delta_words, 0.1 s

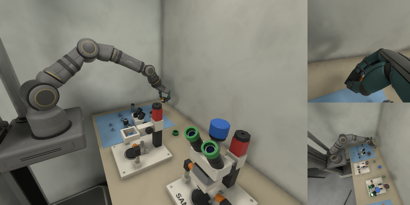R 63 382 847, -4 93 36, 93 16 -33, 16, tips 13 23 104, 17 52 105, 4 52 105. Base. Camera 1284, 0 44 90, 100 1 0

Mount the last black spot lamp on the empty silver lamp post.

R left 41 up 11 near 62 tipnear 1 ccw 10 close 15t501515495i500490497m499494498 B500500500
